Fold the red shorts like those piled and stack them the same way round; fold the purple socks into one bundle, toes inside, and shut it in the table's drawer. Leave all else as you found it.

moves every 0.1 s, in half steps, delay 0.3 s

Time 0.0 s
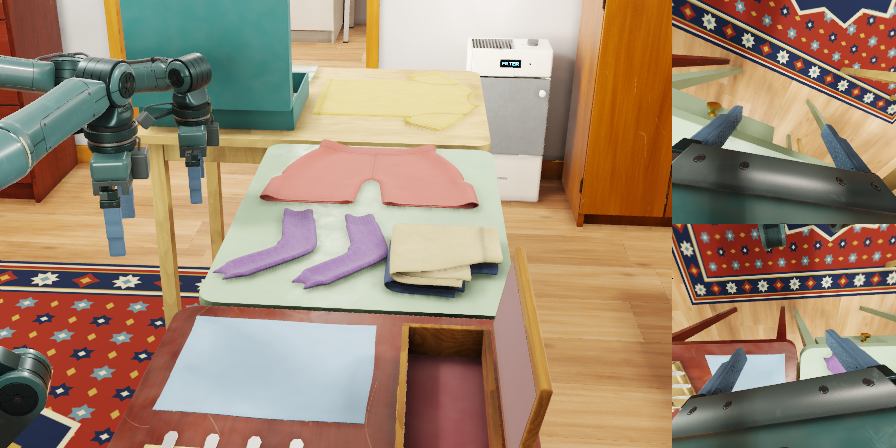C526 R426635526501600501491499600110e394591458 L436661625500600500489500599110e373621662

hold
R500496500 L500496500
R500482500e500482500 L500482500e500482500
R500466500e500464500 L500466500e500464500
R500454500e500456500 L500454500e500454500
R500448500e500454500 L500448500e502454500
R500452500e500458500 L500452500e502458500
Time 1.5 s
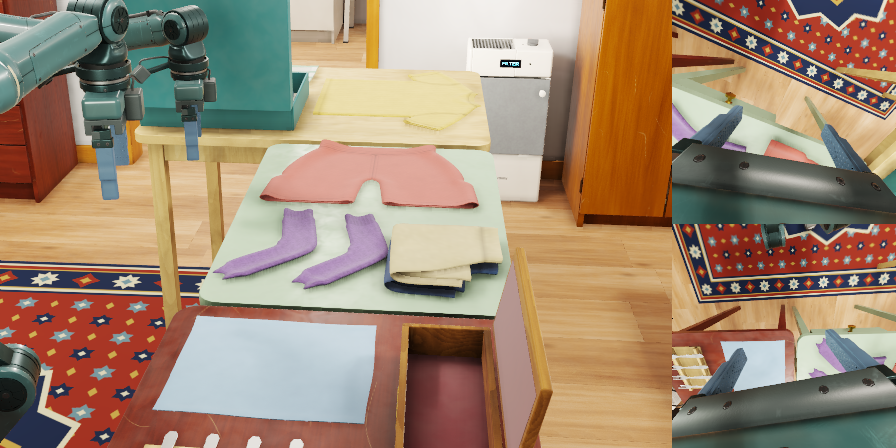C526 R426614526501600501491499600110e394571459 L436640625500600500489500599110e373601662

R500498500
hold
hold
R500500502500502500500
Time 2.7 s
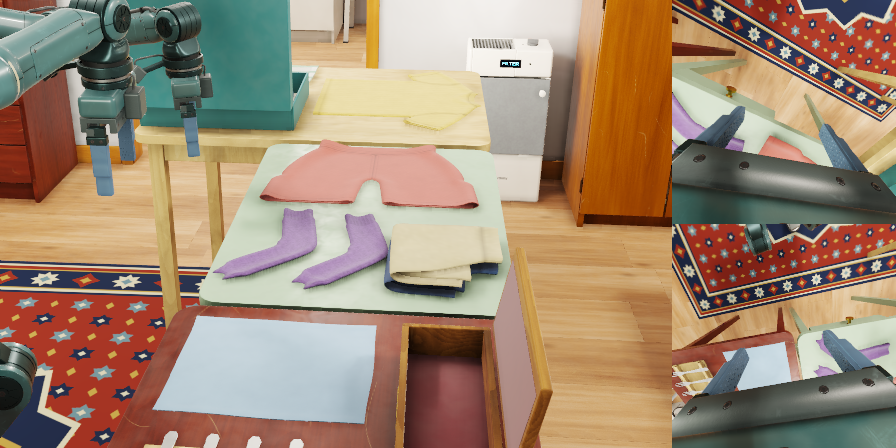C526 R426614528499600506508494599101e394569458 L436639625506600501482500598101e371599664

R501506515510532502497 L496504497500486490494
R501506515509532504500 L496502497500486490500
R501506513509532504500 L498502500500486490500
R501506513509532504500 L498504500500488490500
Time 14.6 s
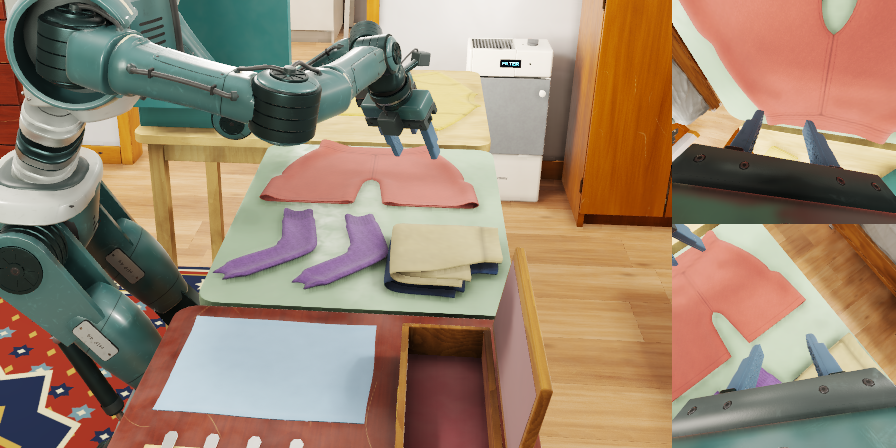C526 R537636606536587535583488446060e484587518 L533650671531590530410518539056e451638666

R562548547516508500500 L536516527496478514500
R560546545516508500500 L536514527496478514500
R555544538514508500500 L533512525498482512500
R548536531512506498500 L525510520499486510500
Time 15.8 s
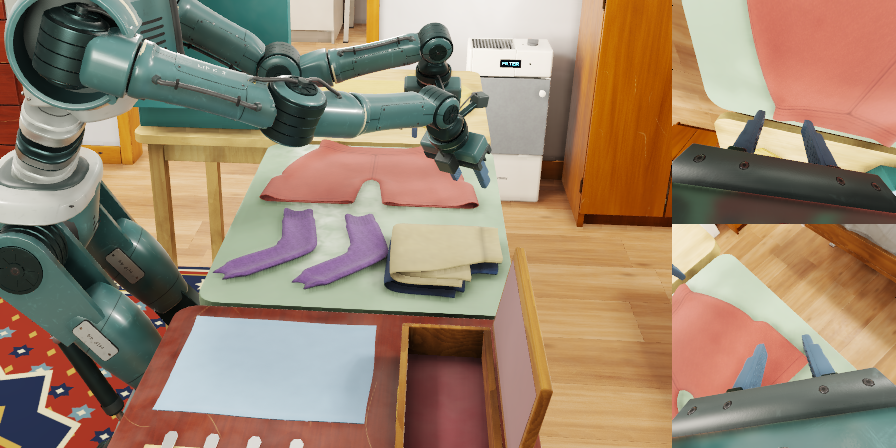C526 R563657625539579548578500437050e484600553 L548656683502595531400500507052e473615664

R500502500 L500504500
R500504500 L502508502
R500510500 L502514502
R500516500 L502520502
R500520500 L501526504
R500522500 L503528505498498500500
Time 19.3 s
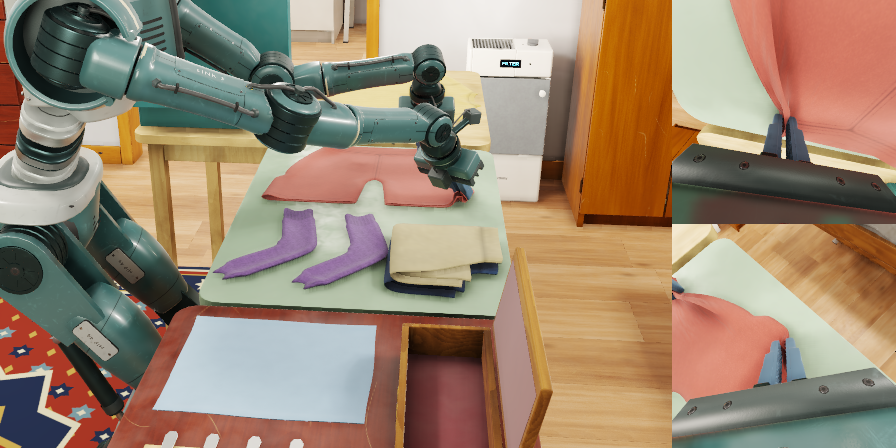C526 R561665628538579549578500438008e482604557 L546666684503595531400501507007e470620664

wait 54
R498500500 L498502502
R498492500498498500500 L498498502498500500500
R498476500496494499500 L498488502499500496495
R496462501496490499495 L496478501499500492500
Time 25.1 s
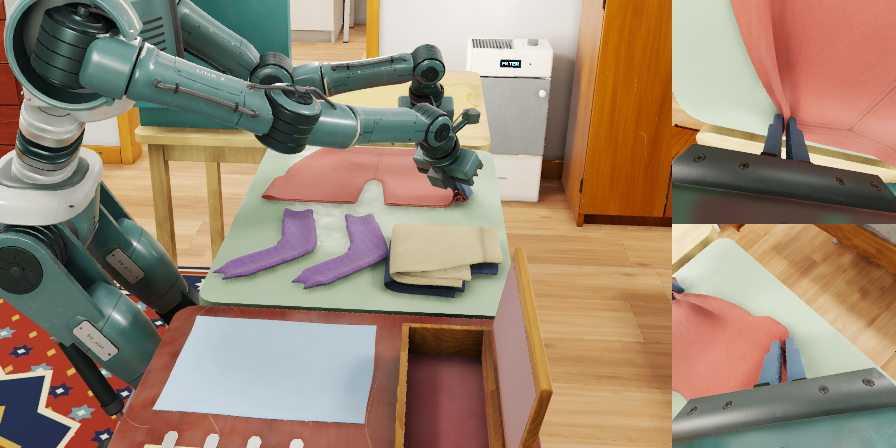C526 R560665628538579549578500438008e482604556 L546666684503595531400501507007e469620664

R492450501496488497500 L494472501499500490500
R488446500494488497500 L494468501499500490500
R484446502494486499500 L492468501499500490500
R477448503494486499500 L488468502499502490500
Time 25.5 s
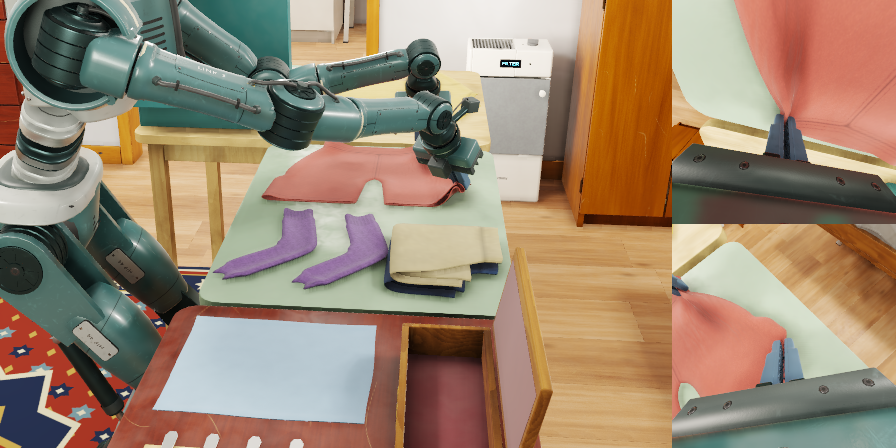C526 R560659628536579549581498442003e483602554 L545663684507595530400505507004e468623665

R471450504494486497500 L484472502499502490500
R465454503496486497500 L482472501500500488500
R463456503496486497500 L481474503500500488500e476522513
R461458505494486497500 L479476503499500490500
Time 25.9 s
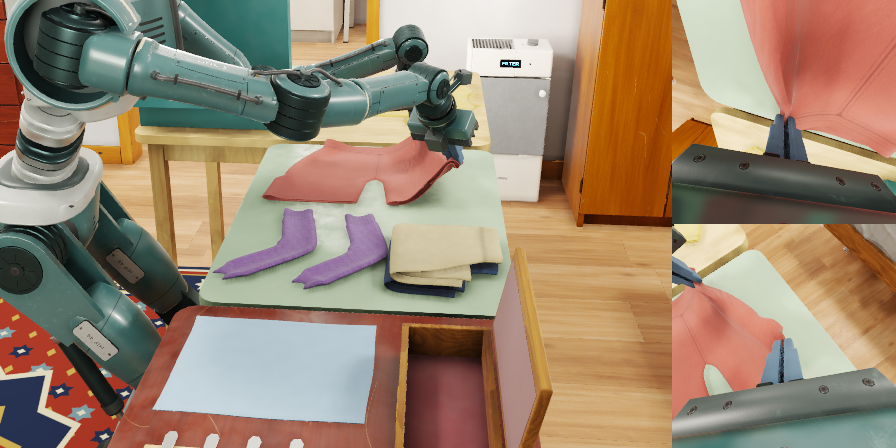C526 R554646629533581549587494452003e486595547 L542655684516594529401514508004e462628666

R457462506494486497500 L475478503499500490500
R453466505496488499500 L475480503499500490500
R451470505496488499500 L473482502499500490500
R449472505494486497500 L473484504499502490500
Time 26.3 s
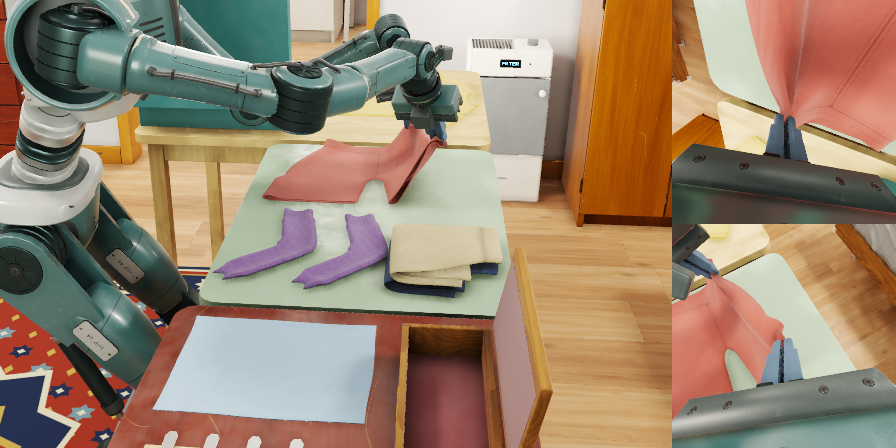C526 R547637630530582549591490460003e487592542 L538650685523593529403522508004e459632668

R447476506494486497500 L471486504499502490500
R445480506496486497500 L469488504497500490500
R443484506496486497500 L469490504497500490500
R443486504496488497500 L469492504499500490500
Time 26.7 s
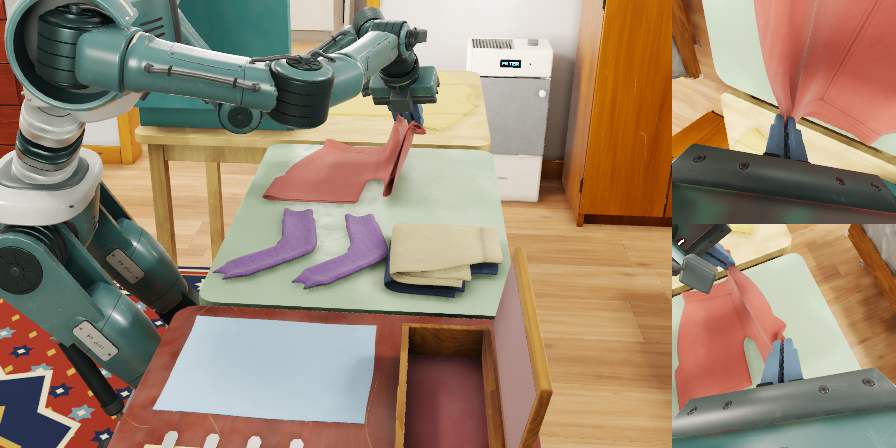C526 R536630631527583549594487470003e488588537 L532646685531591528405529509004e453636669

R443492506496488497500 L469494504501500490500
R443496506496488497500 L469498504499500490500
R447498505496488497500 L473500502499500490500
R455500504496490497500e501492496 L477500503499500492500
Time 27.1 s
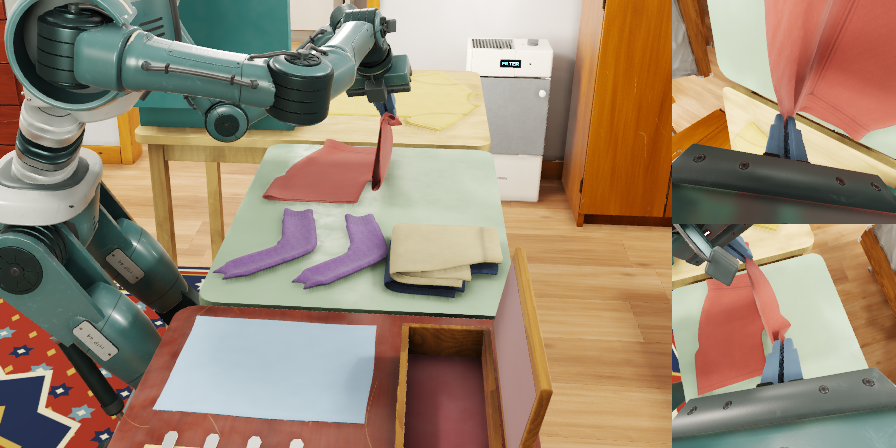C526 R524627632525584549596484479003e488586534 L525644686538588527408537509004e446641669

R469502502498492498500e501492496 L484500502501500494500
R482500501 L490500503501500496500
R492500501
R496500499
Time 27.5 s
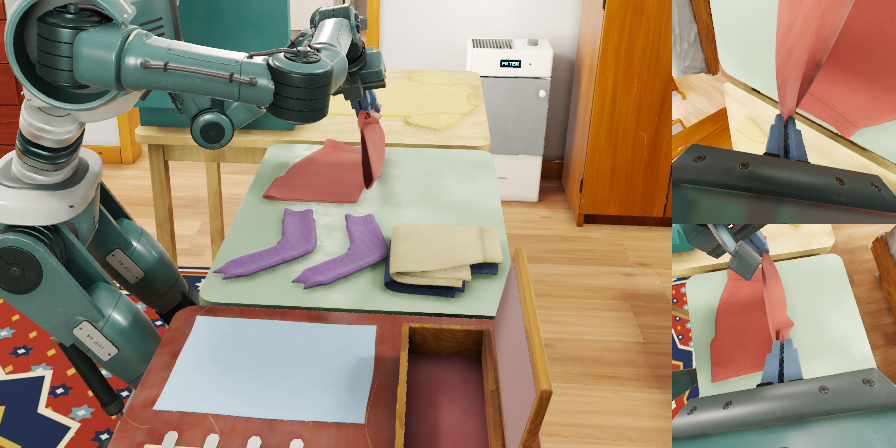C526 R513627633523584549597481487003e488585533 L520644686544586526410543509004e438645669

L500500500
hold
hold
R494500501498498500500 L498502502500500498500
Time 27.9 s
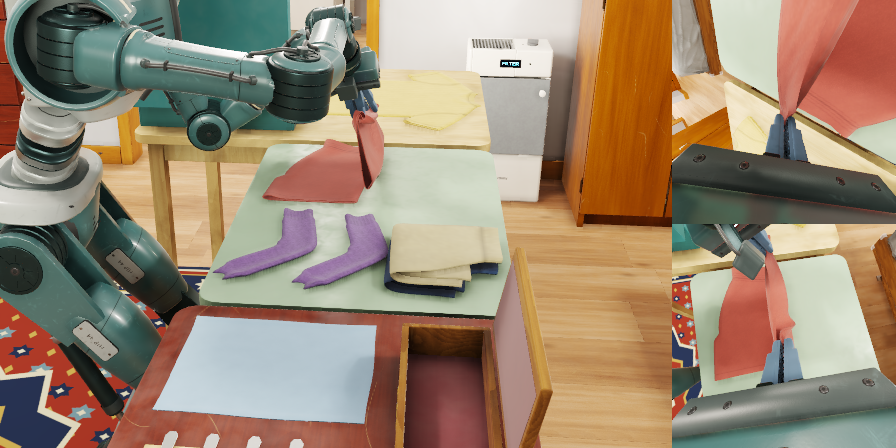C526 R511627633522584549597481488003e488585532 L519644687545585527411544509004e436645669

R488502500498496500500 L494502501
R473504502498494498500 L486502502501500496500
R463508503498492498500 L482502501499500494500
R453512503496490497500 L477506503499500492500
R449514503497488495500 L473508504501500492500
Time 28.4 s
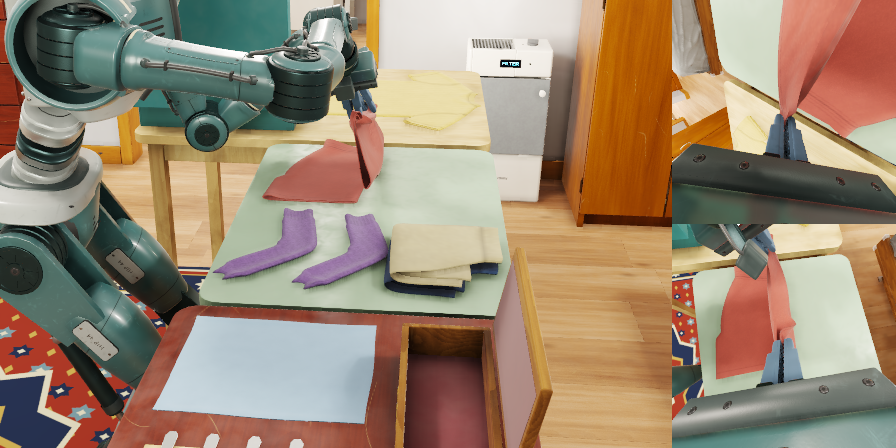C526 R509627634522584549598481490003e488585533 L518644687546585526411545509004e435646669

R445518502497488495500 L471510504e461510506
R447524503497488495500 L473512502
R451528503496486497500 L473514502500502500500
R453530503496486497500 L475516505
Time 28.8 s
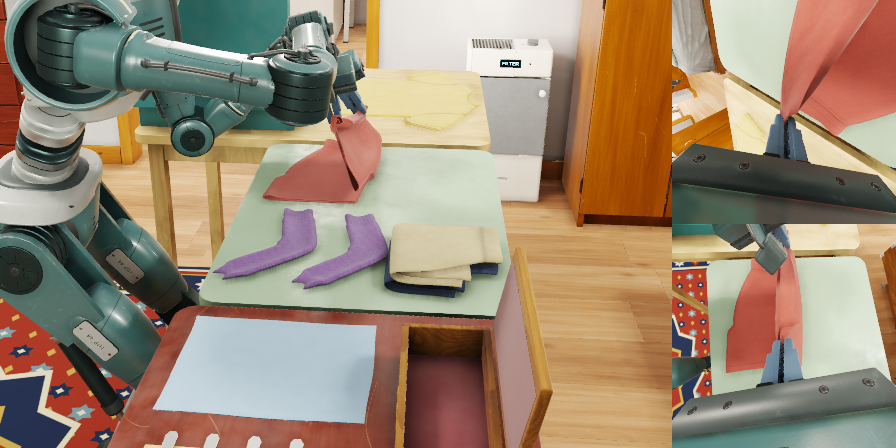C526 R499630635521584549597477498003e487586533 L512645687551582526414550509004e428648669

R455532504497488495500 L477518505
R455536502497488495500 L477520503
R460540500499486496500 L477522503
R464542501499486496500 L481522503502500500500
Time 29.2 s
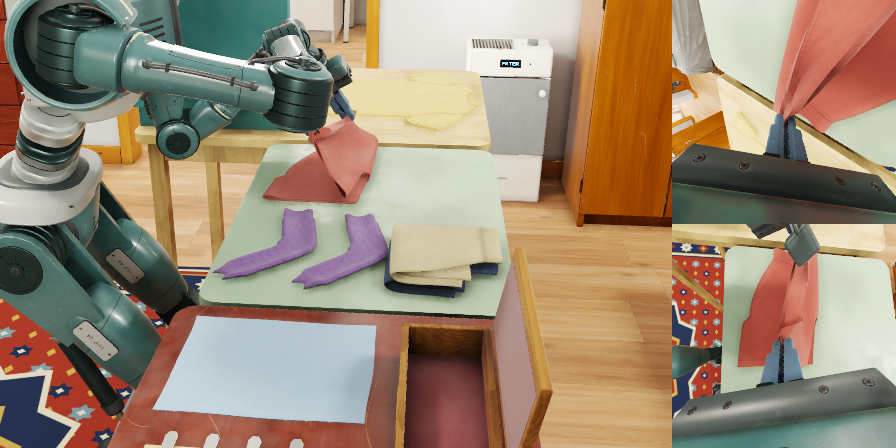C526 R487637636519585549596474508003e487589534 L506649687551582526414550510004e419650669

R467546501497488495500 L484526502
R472548500497488495500 L486528502
R476550499497486495500 L488528502
R482552499499486496500e495516505 L492528501500502500500
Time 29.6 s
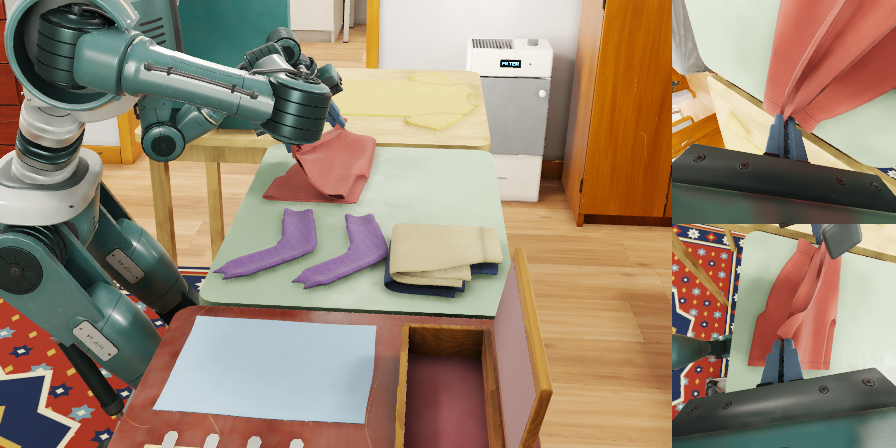C526 R480645636517585550594471517003e486593535 L502653688551582526414550511004e413651669

R488550500499488496500e495516503 L496526501
R492542499499490496500 L496524501
R496530497499492496500 L498516502
R498520498 L500510502502500498500
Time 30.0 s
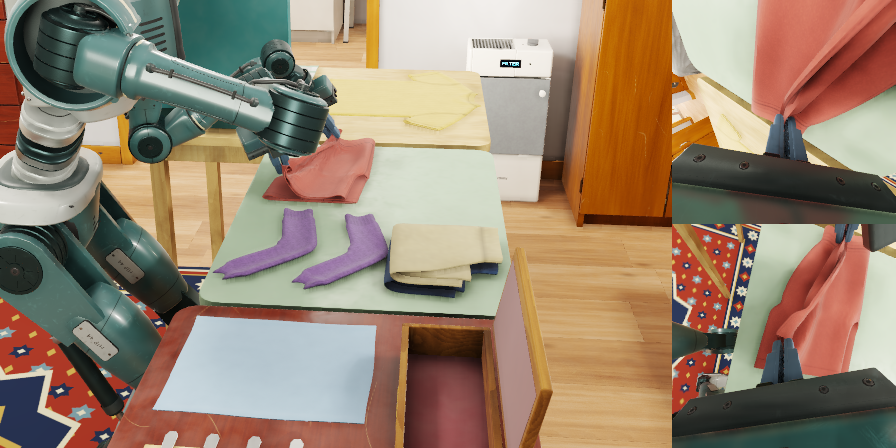C526 R476656636516585550591468526003e485598537 L499659688551582525414550512004e407651668

R500510498498498500500
hold
hold
R502502498
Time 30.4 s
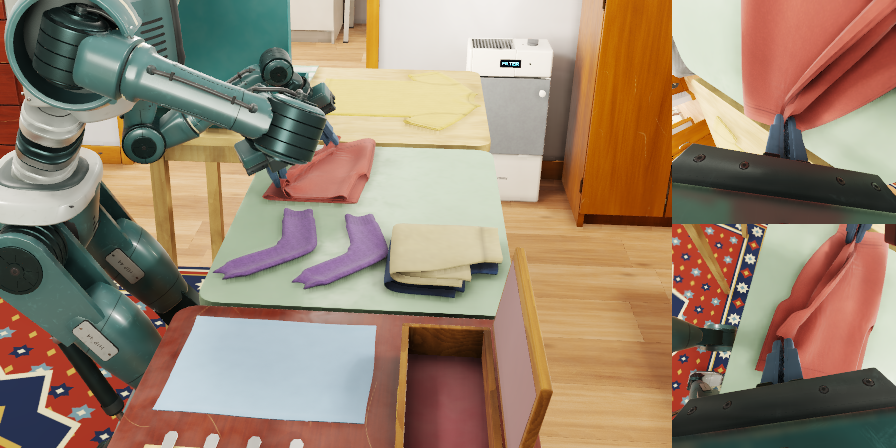C526 R475662636516585551589465531003e484601537 L499662688551582526414550512004e404651667

R502502498500500500510 L502500500500500500510
R498500498500500500506 L498498502500500500506
R496498497498500500513 L496496501500500500509
R494496497 L492496501
R494496497500500500513 L492498501500500500512
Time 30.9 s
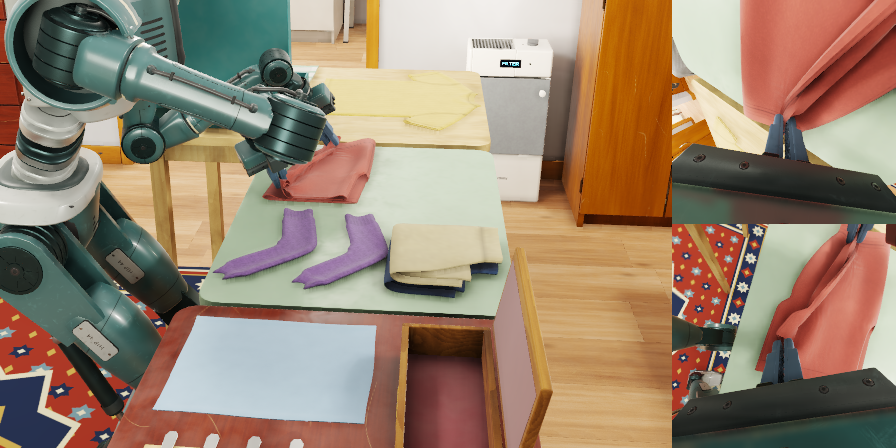C526 R475662636515585551588465531005e484601537 L499663688551582526414550512009e404651667

R494496497 L492496501
R492496499500500502509 L492496501500500500509
R492498499 L492498501
R494498499 L494498501
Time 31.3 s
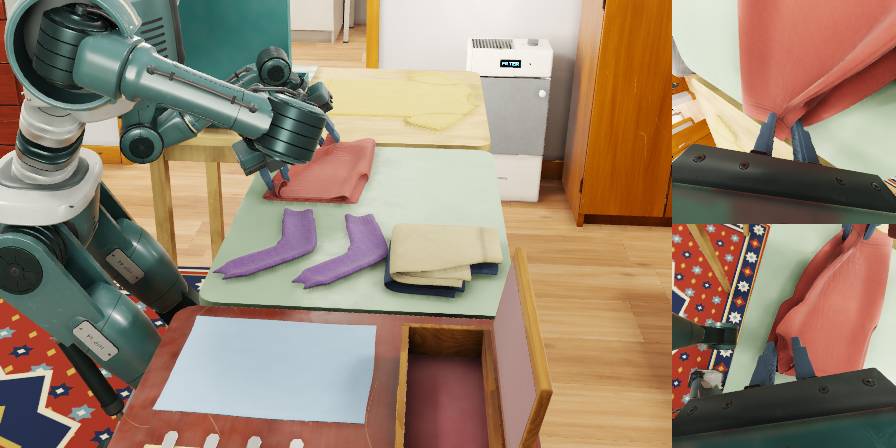C526 R474662636516585550588465531026e484601537 L497662688551582526414550512026e403651667

R496498499 L496498499
L498498500
hold
hold
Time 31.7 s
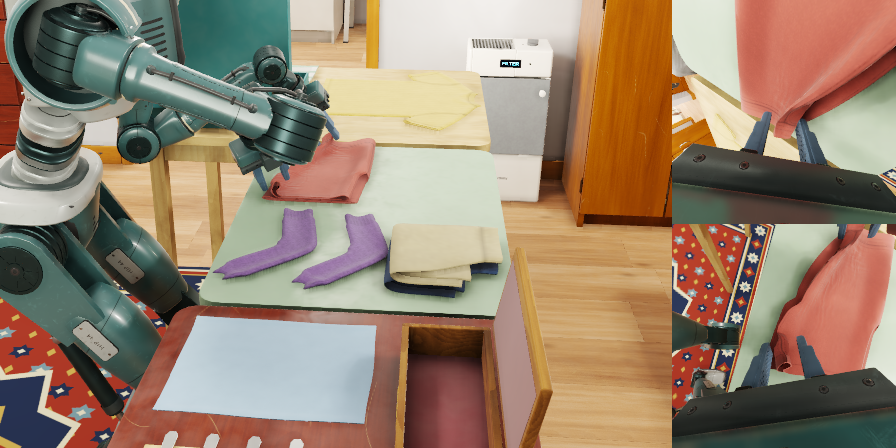C526 R472661635515585550589466532035e484601537 L496661688551582526414550512035e401651667

hold
R500502498500504502500 L500502500500498502500
R499502496497506504500 L500504500501498504500
R497504492495510509500 L498506502503498510500e513498510
R493506489492514515500 L493506503502498514500
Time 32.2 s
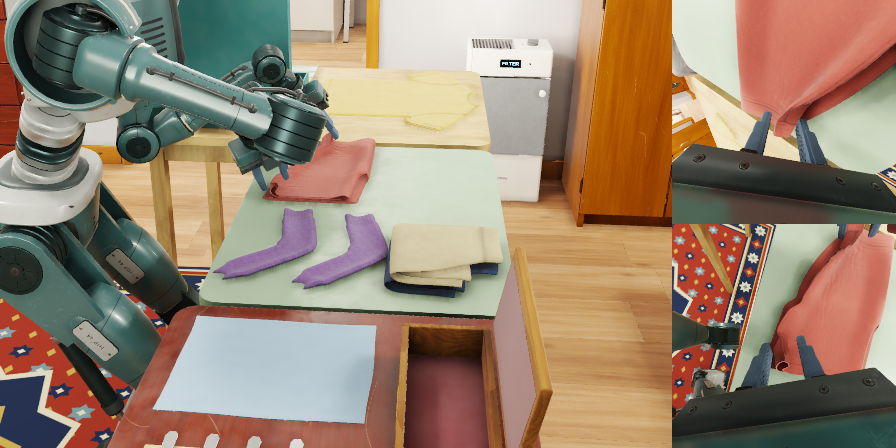C526 R472661635515585550589466531035e484601537 L495661688551582526414550512035e401651667

R492508489489518519500 L492508503503496519500
R488508488489520521500 L490508501503496521500
R481506491492516515500 L490506501503496519500
R470504496495508507500 L486506502504498517500
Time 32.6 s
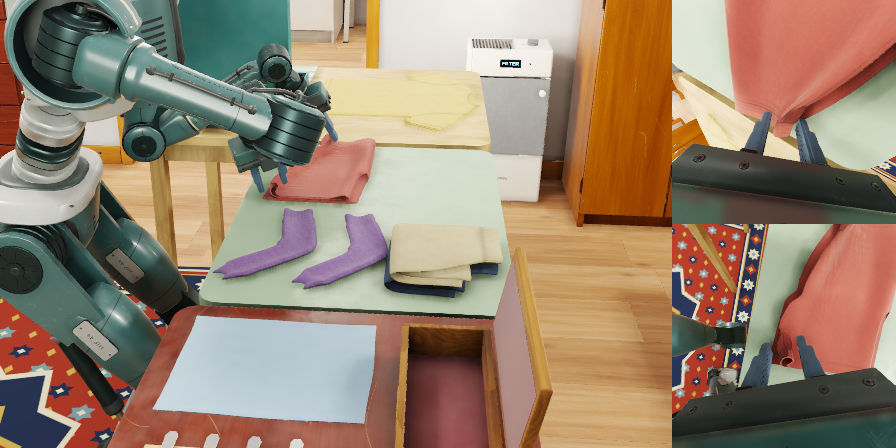C526 R471662633511589545594476524035e484602537 L495662689543586528410542511035e404651669

R460502498497502504500 L477504503
R454500499 L473500504
R460492496500500500500 L469500504500498500500
R471480494 L471500502
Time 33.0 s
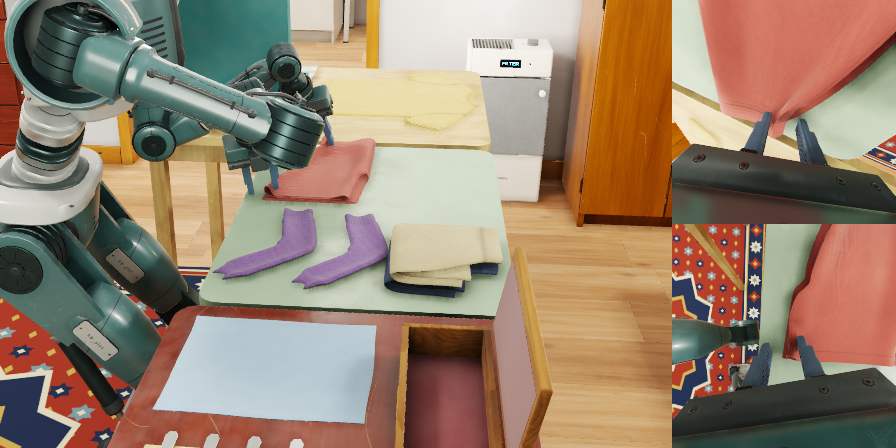C526 R466663632507592539598486516035e483604539 L492664689531590531405530510035e409651669

R483470490 L480492499499500494500
R494464485e509476491 L488482496500500488500
R500462484 L495476493498500486500
R502464484 L501472492498500486500
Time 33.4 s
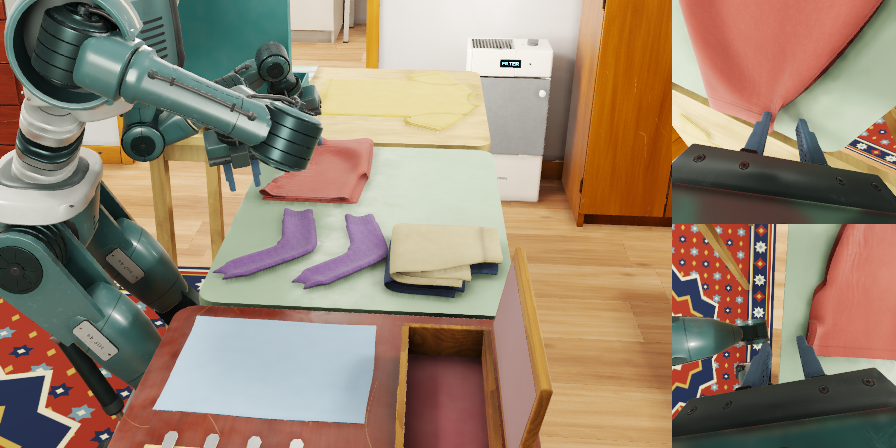C526 R458660631507592539598486516035e483605540 L486663690531590531405530509035e404651669

R507464483 L505472493500502488500
R511466481 L509474493500502488500
R517464482 L513474494500502486500e497500504
R519466480 L517474494500502486500
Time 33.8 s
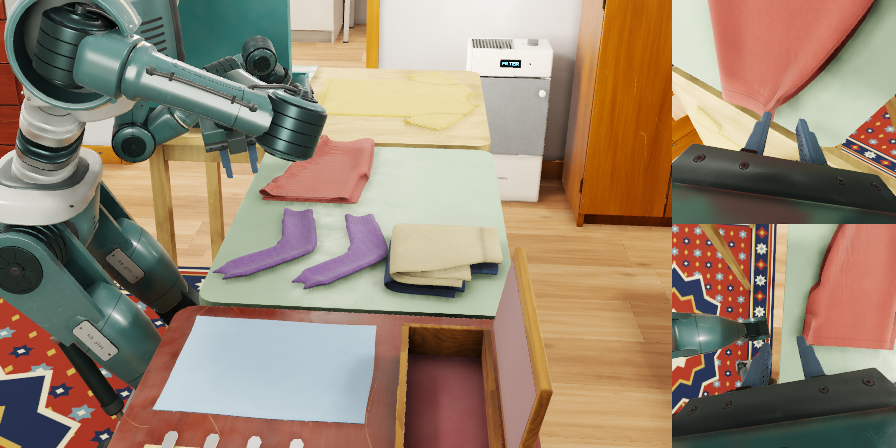C526 R458652627507592539598486516035e484600538 L485658688541586530409540509035e399651668

R521470481 L519478495500502488500
R523474483 L519480495499502490500
R520480489 L513486496501502494500
R511490493 L508492497501502496500
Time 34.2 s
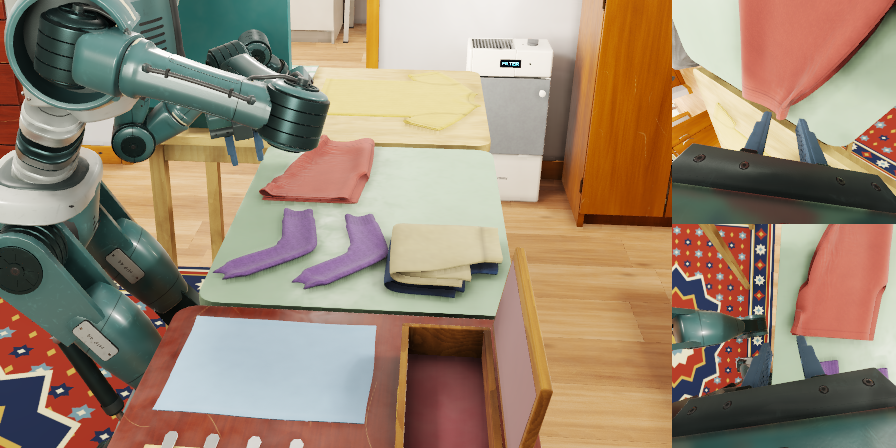C526 R461645623507592539598486516035e485595533 L488652687550582529413549511035e399651668

R506496499
hold
R500500500
hold
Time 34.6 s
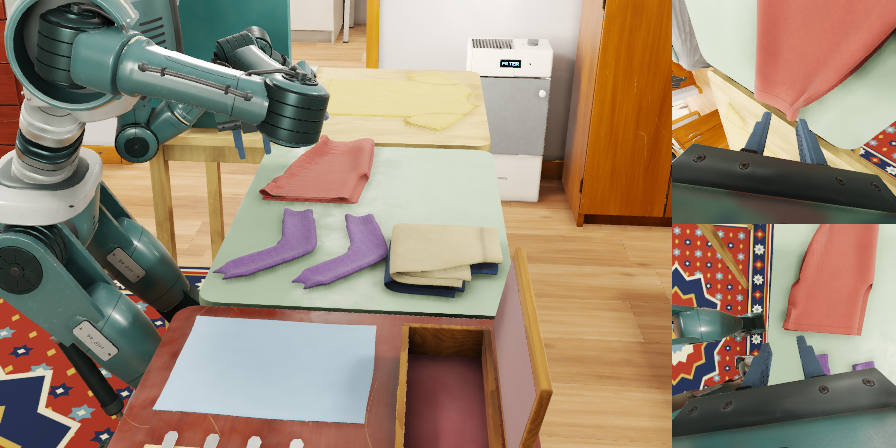C526 R465641621507592539598486516035e486592529 L491650686554579529416553512035e401651668

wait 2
R500496500 L500496500
R500486500e500484500 L500486500e500486500
R500474500e500468500 L500474500e498470500
R500462500e500458500 L500460500e500460500
R500450500e500454500 L500452500e506458501
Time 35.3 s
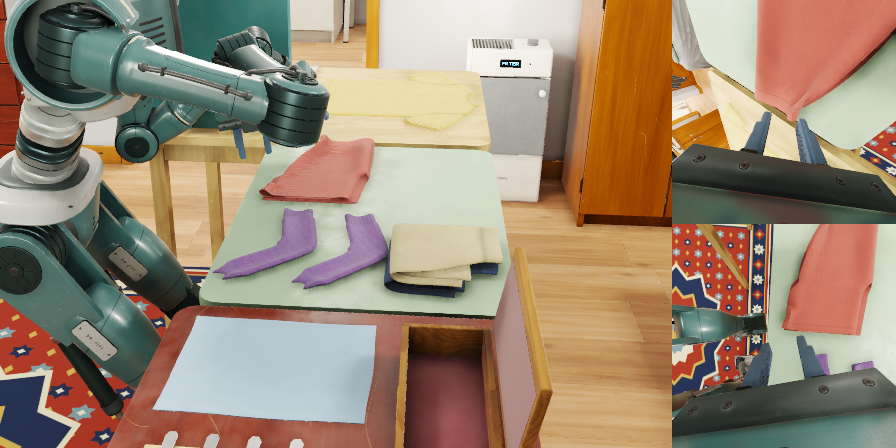C526 R465641621507592539598486516035e486591529 L491649686554579529416553512035e401651668

R500448500e502452500 L500448500e508458501
R500454500e500456500 L500454500e504458501
R500460500e500460500 L500458500e500458500
R500458500e500458500 L500458500e500458500
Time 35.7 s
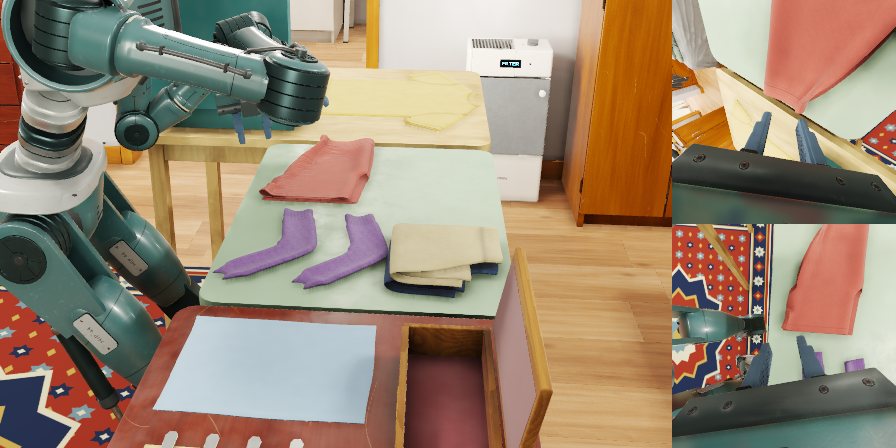C526 R465632621507592539598486516035e486583529 L491641686554579529416553512035e402643668

R500458500e500458500 L500458500e500458500
R500458500e500458500 L500458500e500458500
R500460500e500460500 L500460500e498458500
R500462500e500460500 L500460500e498458500
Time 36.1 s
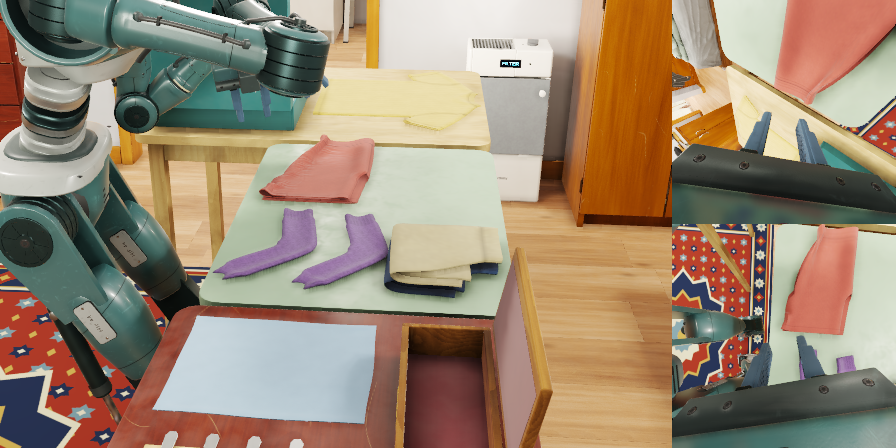C526 R465623621507592539598486516035e486573529 L491631686554579529416553512035e402634668

R500462500e500460500 L500460500e498458500
R500466500e498462500 L500466500e494458499
R500478500e498472500 L500480500e490466499
Le492484499
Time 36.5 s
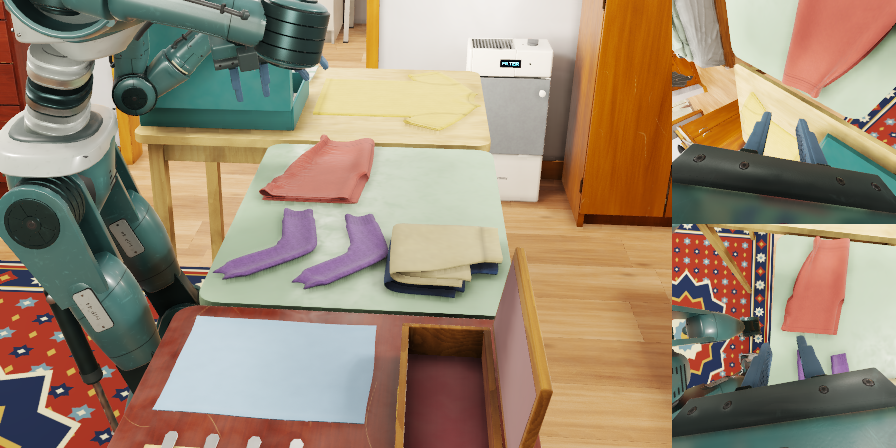C526 R465612621507592539598486516035e486562529 L491621686554579529416553512035e402623668

hold
hold
hold
hold
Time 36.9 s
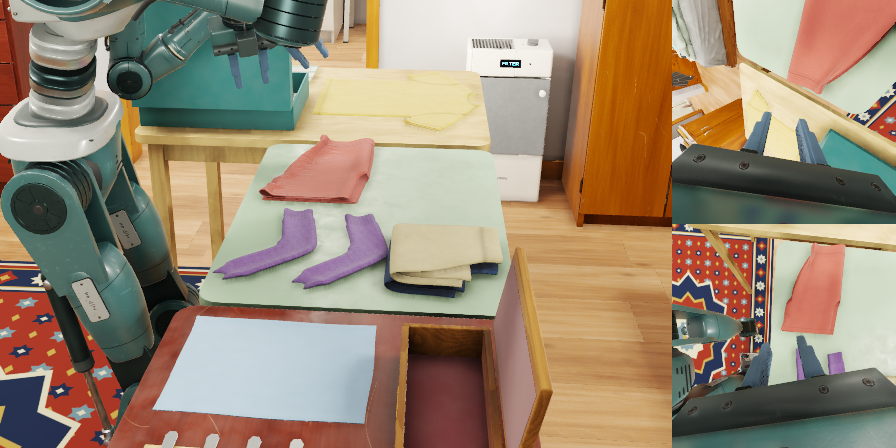C526 R465609621507592539598486516035e486558529 L491617686554579529416553512035e400618668

R503500494500502500500 L502500498500502502500
R504500486502504500500 L505502497501508504500
R508504473502504500500 L509506495503516508500
R512506461504506501504 L513508496502522512503
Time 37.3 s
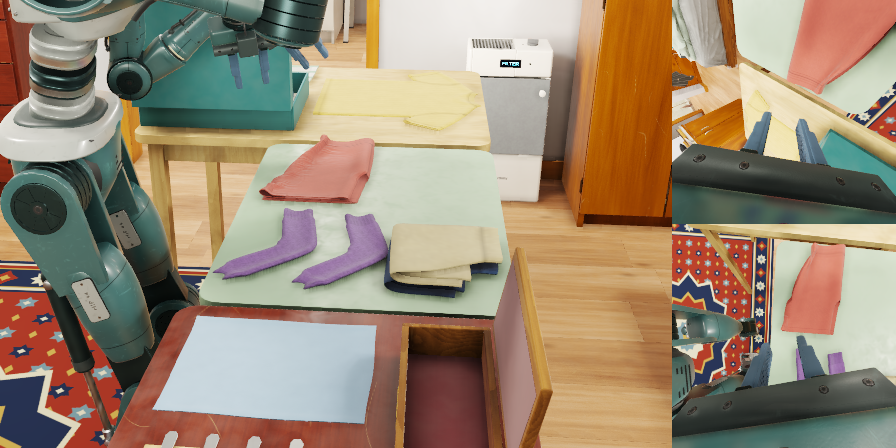C526 R465609621507592539598486516035e486559529 L491617686554579529416553512035e401619668

R517508452504508501500 L515510494504526517500
R518508444504510501500 L515514492505530519500
R518508444506510501500 L515516492503532519500
R518510444506510501504 L515518494503534519503
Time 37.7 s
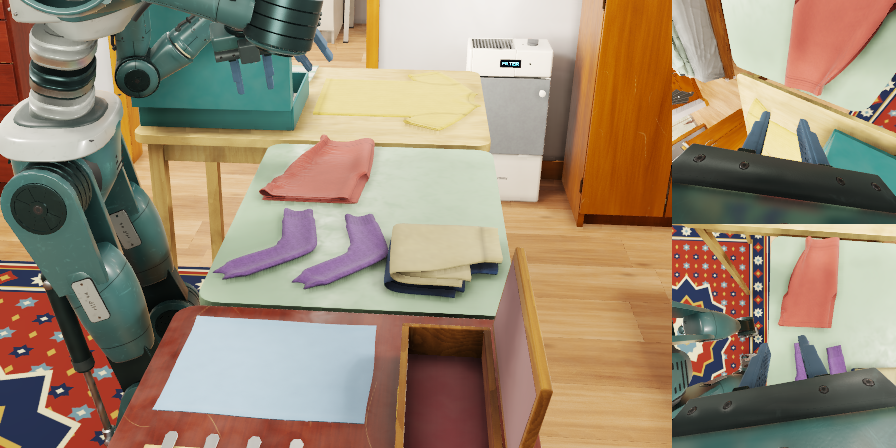C526 R467610614508591541598486512039e484559521 L493619685551583523414546524038e404618671

R518510442504510501500 L513520494503534519500
R518510442504510499500 L513520494503532519500
R518510444504510499500 L513520496505532519500
R518508444504508501504 L511520495505532519503
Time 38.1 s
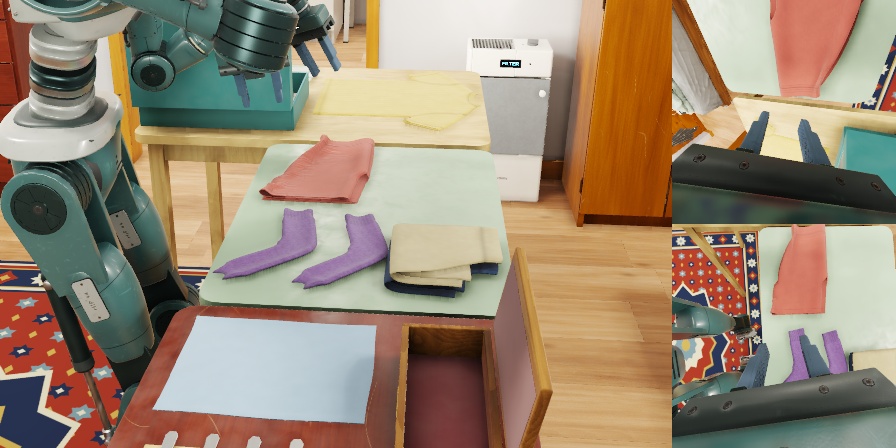C526 R471612602511589544599486504043e477560505 L496623684543589515417532546041e410617678

R520508444506508501500 L511522495503532521500
R520510442506510501500e443482443 L511522495503532519500
R520510442504510501500 L510522497504534517500
R520508444504510501504 L510524499502534514500
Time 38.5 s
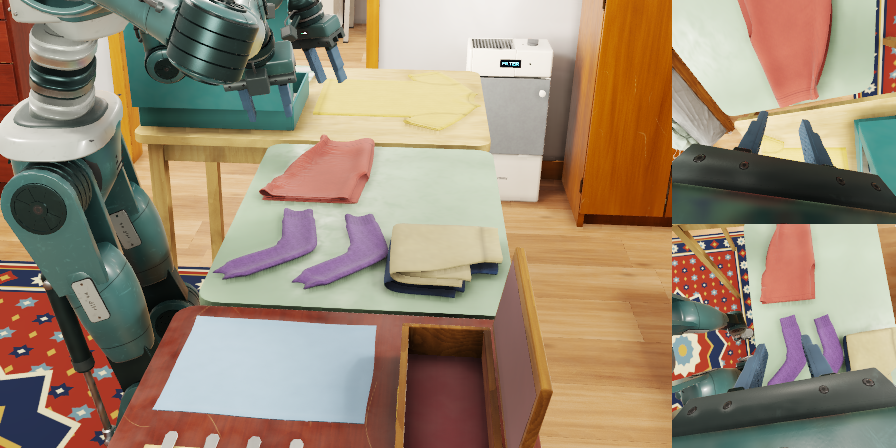C526 R475614589515588546599485496047e466559491 L499627683532594509427519566044e416615684

R518510444506510501500 L512526500501536510500
R518510442506510499500 L512526502501536508503
R518508442504510499500 L512528504501536508500
R520510442504510501505 L511530506499536508500
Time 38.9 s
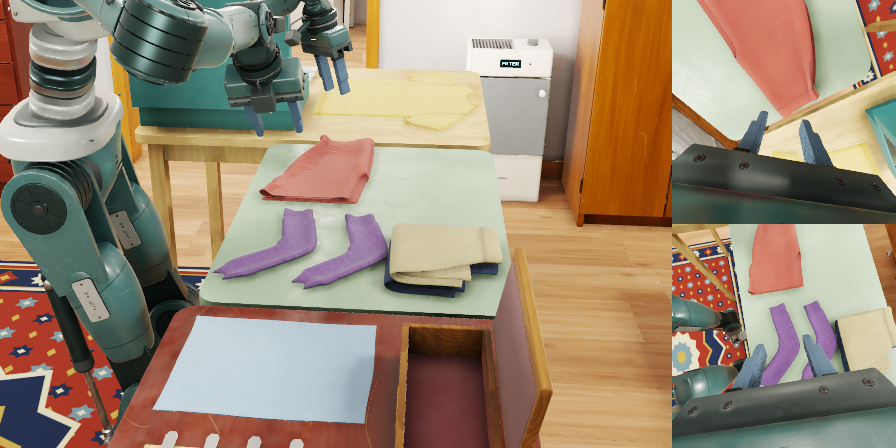C526 R480616575518585549598486487051e450555477 L501634682521598503448509585044e422611689

R520510444504510501500 L511532508499538508500
R520510442504510501500 L509534509501538508500
R520508442506510501500 L508534511501536508500
R520508444506510499503 L510534514499536506503
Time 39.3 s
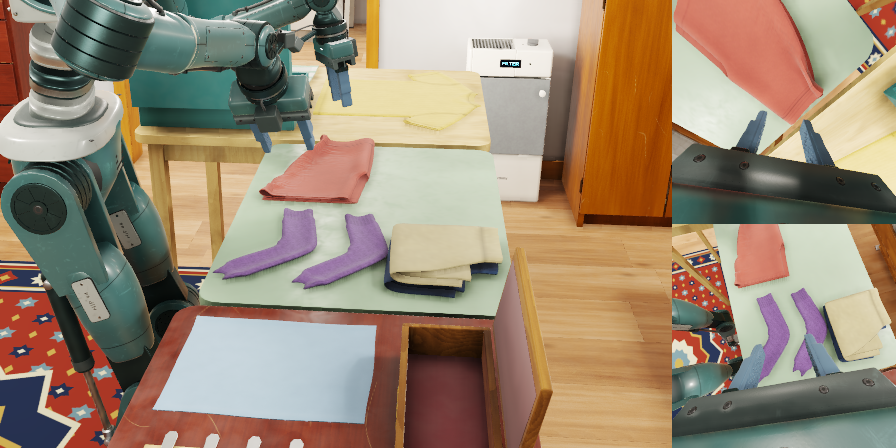C526 R484618562522584550597486480056e438551471 L504640683515599498473506596047e425608693

R518508448504510499500 L508532513499532506500
R514508456502508500500 L507528511499528506500
R510506469502506500500 L503520507501520504500
R507504481 L503512505502512502500
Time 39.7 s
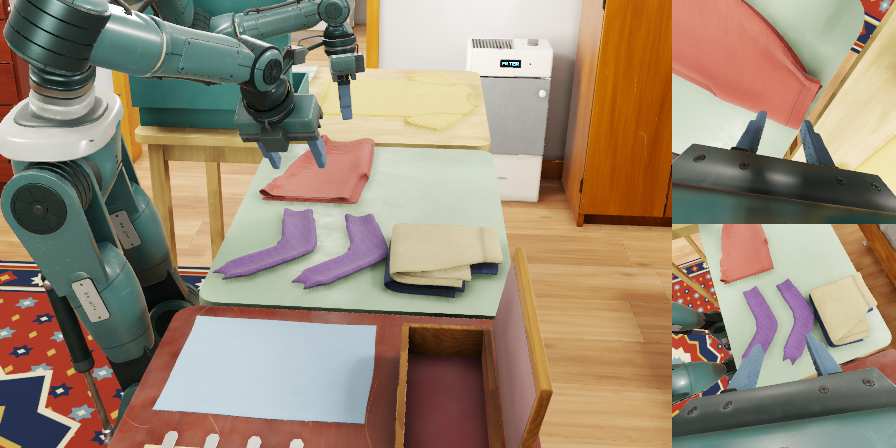C526 R488620551526582552595487473059e431549469 L506647686509599495496505600050e427606696

L502506502
hold
R500500500
hold
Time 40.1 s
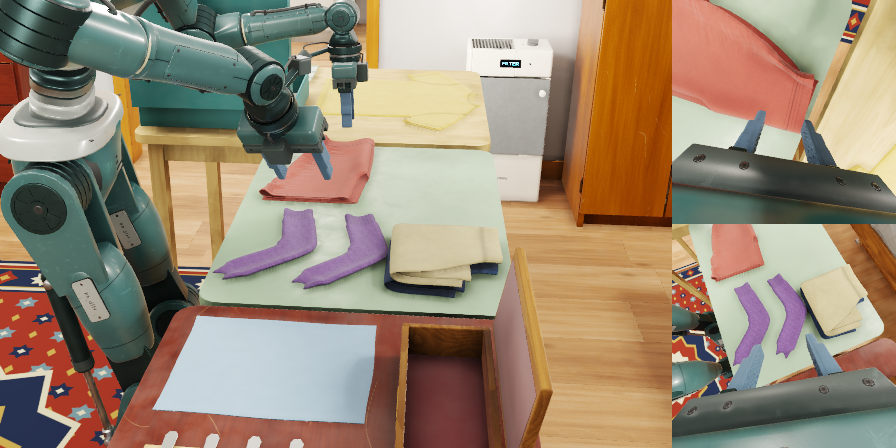C526 R490621545528581552594488469059e427548468 L507651687505600495509505599050e429605697

hold
Le501512478
Le503526454
Le505530440
Le507526436
L500500500e509522437
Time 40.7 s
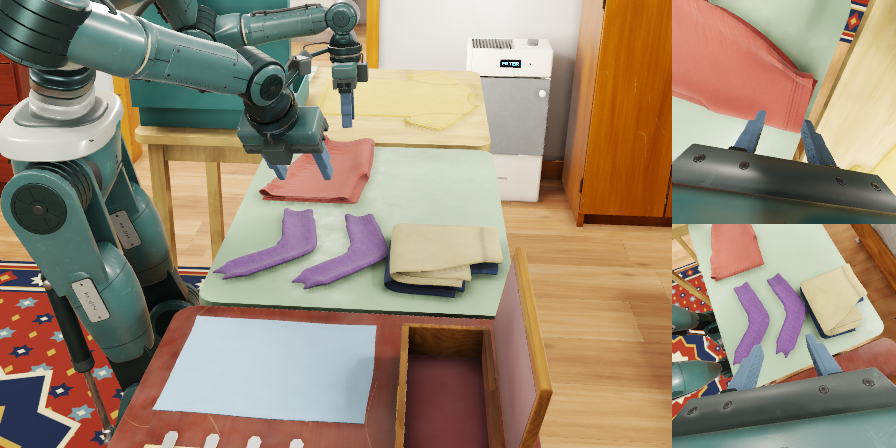C526 R490621545528581552594487469059e426547468 L506651687505600495509505599050e429606696

Le511518437
Le511512449
hold
hold
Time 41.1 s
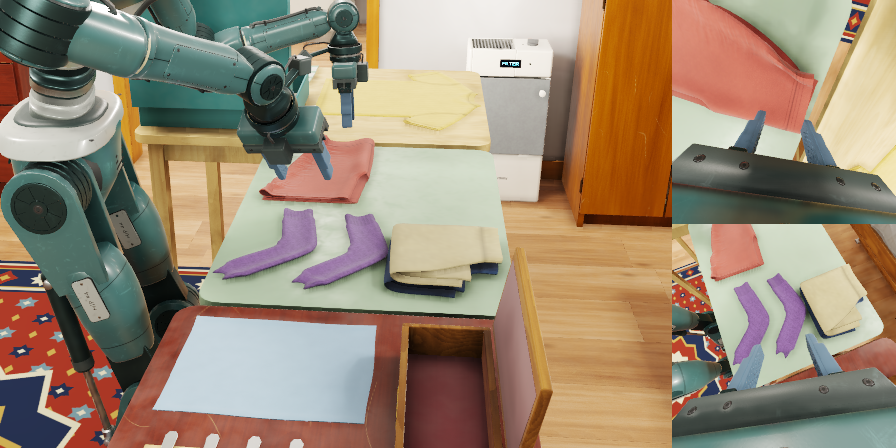C526 R490621545528581552594487469059e426547468 L506651687505600494509505599050e431612682

L500500500500500500500
hold
hold
L502502502
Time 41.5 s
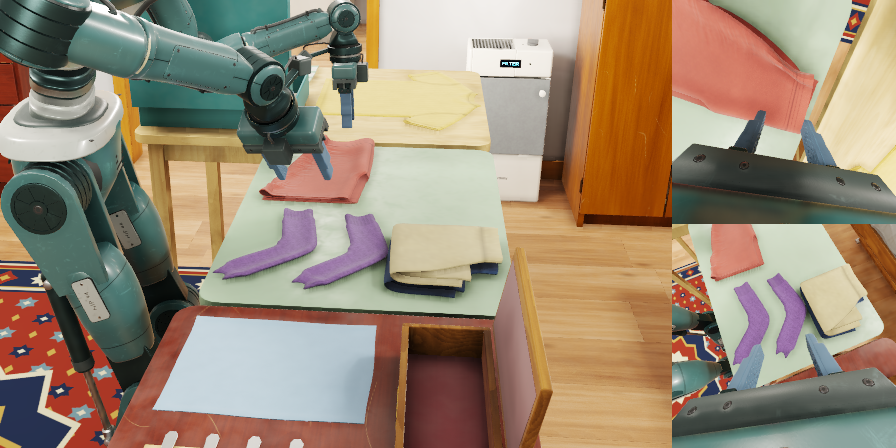C526 R490621545527581552594488469059e426547468 L506651687505600494509505599050e432613676

L501506506498500502500
L501514510495502503500
L502524514495502503500
L502534516495502505500
L500540516493500507500
L500540512493500507500
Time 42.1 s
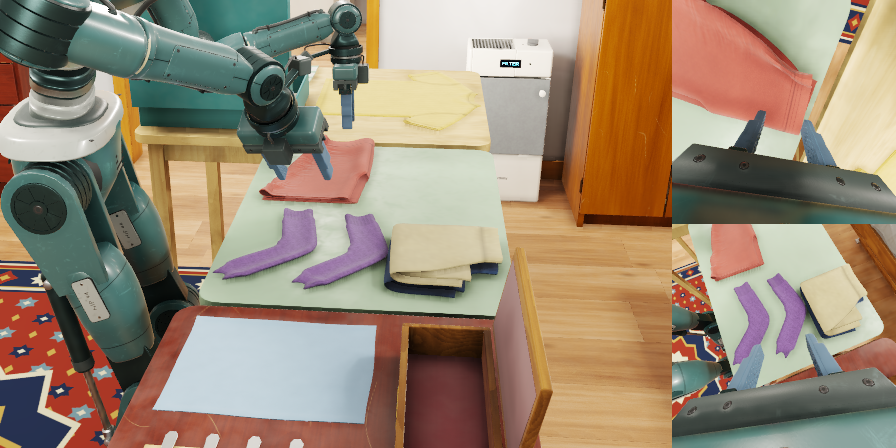C526 R490621545527581552594488469059e426547468 L506652689504600493510507599050e433613677

L501538508
L501530504
L500520500
L500510500
